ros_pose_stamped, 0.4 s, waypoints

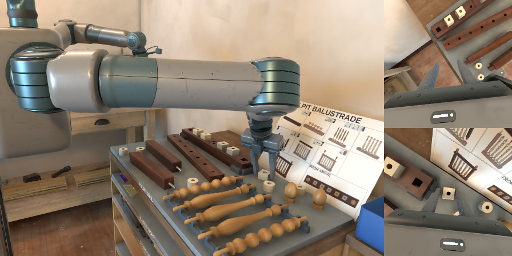R 736 -178 43, 34 15 -93, 42 -91 0, 50. L 539 359 218, 24 -11 -96, -42 -91 0, 60. Base. Camera 32 -869 497, 48 82 -30, 87 -50 3
right_pose: {position: {x: 0.7357, y: -0.1780, z: 0.0434}, orientation: {x: -0.959, y: -0.209, z: -0.187, w: 0.040}}
right_gripper: {position: 0.0499}
left_pose: {position: {x: 0.5391, y: 0.3591, z: 0.2177}, orientation: {x: 0.968, y: -0.215, z: 0.129, w: 0.028}}
left_gripper: {position: 0.0600}
base: {forward: 0.0000, left: 0.0000, turn_left: 0.000}

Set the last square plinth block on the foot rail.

right_pose: {position: {x: 0.7363, y: -0.1785, z: 0.0395}, orientation: {x: -0.959, y: -0.209, z: -0.186, w: 0.039}}
right_gripper: {position: 0.0220}
left_pose: {position: {x: 0.5390, y: 0.3591, z: 0.2177}, orientation: {x: 0.968, y: -0.215, z: 0.129, w: 0.028}}
base: {forward: 0.0000, left: 0.0001, turn_left: 0.000}
